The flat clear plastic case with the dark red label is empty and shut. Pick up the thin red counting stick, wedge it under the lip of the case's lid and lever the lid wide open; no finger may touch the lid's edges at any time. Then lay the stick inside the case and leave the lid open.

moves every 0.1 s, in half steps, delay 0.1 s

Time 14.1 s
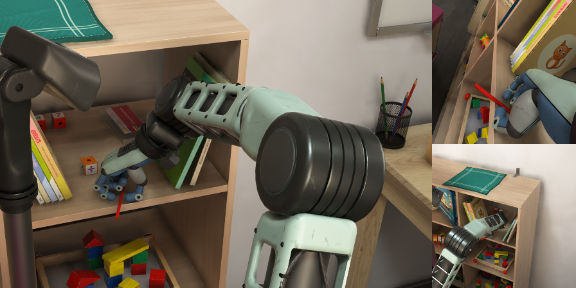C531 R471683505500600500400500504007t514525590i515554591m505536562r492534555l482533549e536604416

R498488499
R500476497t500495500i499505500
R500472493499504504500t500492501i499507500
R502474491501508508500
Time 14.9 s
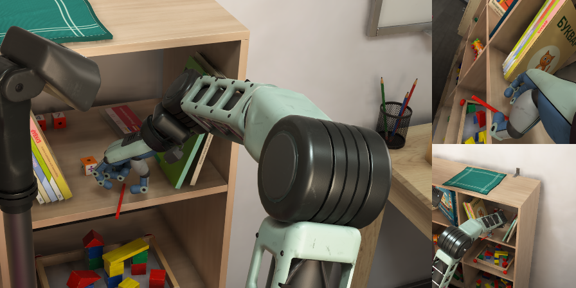C531 R471676502493600501401493512018t514518591i514560591m505536562r492534555l482533550e536601409

R498498499
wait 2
Rt501499503i500503505m500500504
Rt501491511i501512512m499504519
Rt501481513i501522512m499523536
Rt501475509i503524507m500544537
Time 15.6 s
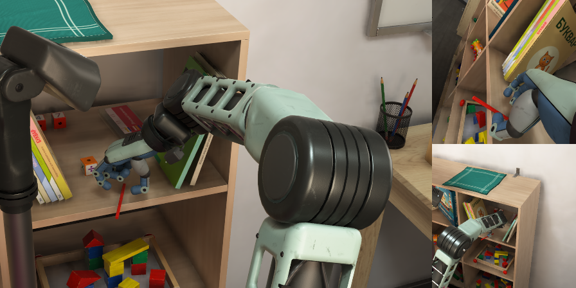C531 R471676502493600501401493512022t514516594i514565597m505536568r492534555l482533550e536601408

Rt499480503i505514502m501545523
Rt498489500m501533508
Ri503502499m501516500
Ri501502500m500507500
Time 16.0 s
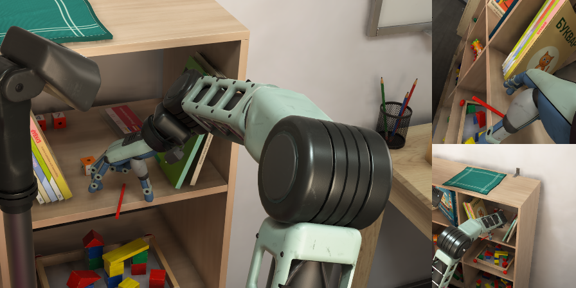C531 R471676502493600501401493512080t514491604i519587605m505583605r492534555l482533550e536601408

hold
hold
Re522506507
Re543514513
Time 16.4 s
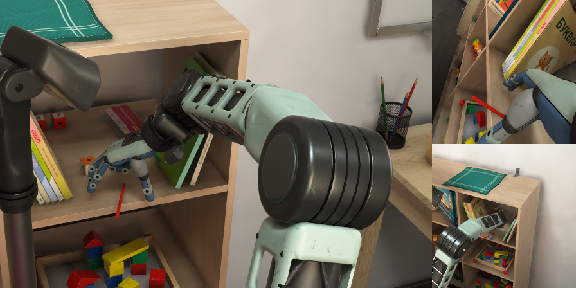C531 R471676502493600501401493512080t513490603i520589604m505590605r492534555l482533550e536601408

Re551518516
Re548518516
Re549522518
Re553524520
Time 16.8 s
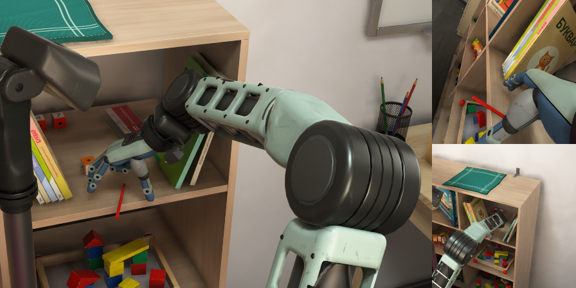C531 R471676503493600501401493512080t513490603i520589604m505590605r492534555l482533550e545604411

R498498496t500505501i500496501m500498500e549526518
R497496490513500500500t500515501i500486501m500489500e532508491
R498494483528500496500t500515501i500485501m500488500e513486457
R498492476536500495500t500512500i500488500m500489500e502474438
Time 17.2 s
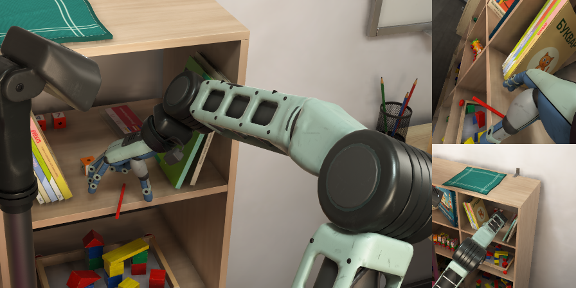C531 R471675502493600504401493512077t513495604i519584605m505586605r492534555l482533550e555608413

R500494477538498496500t500511500i500489500m500488500e498474436
R500496480538498496500t500513500i500488500m500488500e505482444
R497498480538500496500t500515500i500488500m500488500e515490451
R498498483538500496500t500512500i500488500m500488500
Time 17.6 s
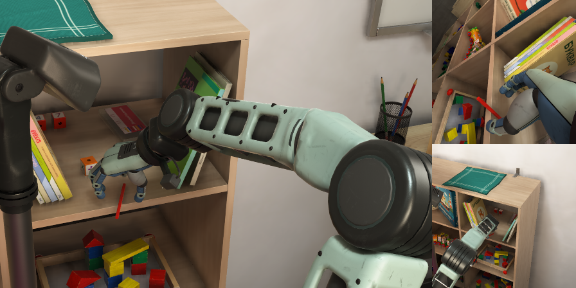C531 R471674499496595532401493509045t513511605i519567605m505570606r492534555l482533550e555603400

R499498484538500496500t500505500i500495500m500488500
R498500486538500496500t500503500i500495500m500494500
R497502488538498496500t500500499i500499500m500497500
R497502490538498496500t500505499i500496499m500499499r500500499l500500499
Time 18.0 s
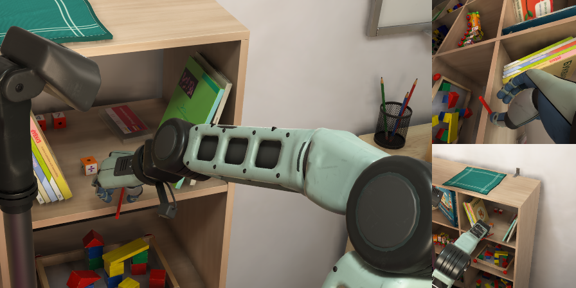C531 R471674496499582557400494507023t513522605i519557605m505557606r492534555l482533550e558602391

R499502494538500496500t500501500i500498500m500498500r499500500l500499500
R499504494538500496500t500501500m500498500
R499506494536500495500t500505499i500497500m500496499r500500499l500500499
R498508496536498495500t499500500i501500500m500499500r500500501l500501500
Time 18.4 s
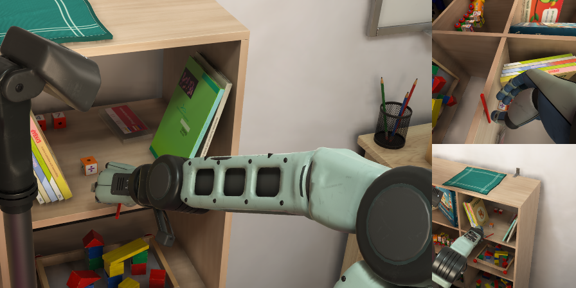C531 R471674496500563578400495504018t513524604i519555605m505555605r491534555l482532550e560601387

R498510496538498496500t500499500
R500512497538500496500r500500501l500500501
R497512498538500496500i500501500e485498519
R498514499538500496500e485502529
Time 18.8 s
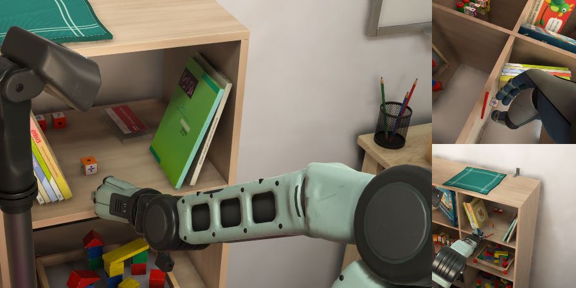C531 R471676495501539592400497502017t513524604i520554605m505554605r491534556l482533550e558601388

R498514499536500495500e483502535
R498516499538500496500e482506544
R498516499536500495500e488512556
R498512499525500497500e494510541
